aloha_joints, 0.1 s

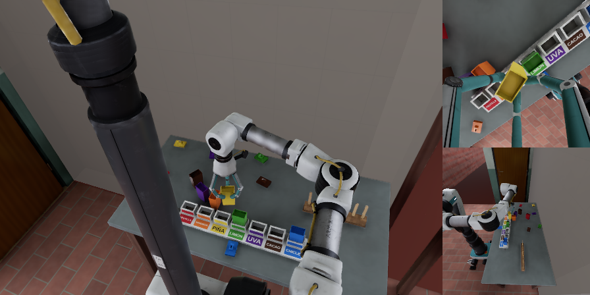R joints 94 8 -87 83 -88 94 56, 474 126 185, 0 0 -100, -94 -33 0, 29, tips 0 -28 199, 14 10 198, -15 10 198. Torso joints 385. Base. Camera -175 -180 1131, 65 31 -70, 35 -93 -8
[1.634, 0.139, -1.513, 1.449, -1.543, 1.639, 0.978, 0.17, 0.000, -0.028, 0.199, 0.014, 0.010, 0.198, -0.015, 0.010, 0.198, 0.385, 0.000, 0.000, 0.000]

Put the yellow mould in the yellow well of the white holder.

[1.590, 0.080, -1.547, 1.447, -1.580, 1.594, 1.243, 0.08, 0.000, -0.016, 0.196, 0.010, -0.002, 0.196, -0.015, 0.002, 0.197, 0.385, 0.000, 0.000, 0.000]
